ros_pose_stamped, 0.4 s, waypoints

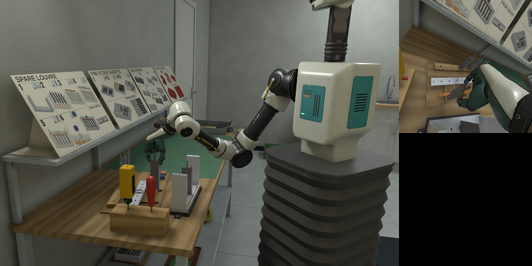R 427 -420 195, 4 0 -100, 44 -90 2, 26, tips 15 19 124, 15 74 125, 6 45 63, -10 43 56, -22 41 51. Base. Camera 838 647 580, -48 -84 -23, -87 49 2
pose: {position: {x: 0.4270, y: -0.4198, z: 0.1950}, orientation: {x: 0.973, y: 0.229, z: 0.020, w: 0.004}}
gripper: {position: 0.0259}
thumb: {thumb_x: 0.0147, thumb_y: 0.0186, thumb_z: 0.1243}
index: {index_x: 0.0153, index_y: 0.0739, index_z: 0.1254}
middle: {middle_x: 0.0061, middle_y: 0.0452, middle_z: 0.0627}
ring: {ring_x: -0.0099, ring_y: 0.0426, ring_z: 0.0560}
little: {little_x: -0.0218, little_y: 0.0414, little_z: 0.0510}
base: {forward: 0.0000, left: 0.0000, turn_left: 0.000}

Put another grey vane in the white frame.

pose: {position: {x: 0.3598, y: -0.3716, z: 0.1962}, orientation: {x: 0.929, y: 0.370, z: 0.022, w: -0.003}}
gripper: {position: 0.0106}
thumb: {thumb_x: 0.0164, thumb_y: 0.0370, thumb_z: 0.1208}
index: {index_x: 0.0172, index_y: 0.0571, index_z: 0.1216}
middle: {middle_x: 0.0061, middle_y: 0.0444, middle_z: 0.0632}
ring: {ring_x: -0.0103, ring_y: 0.0421, ring_z: 0.0560}
little: {little_x: -0.0214, little_y: 0.0414, little_z: 0.0509}
base: {forward: -0.0001, left: 0.0000, turn_left: 0.000}
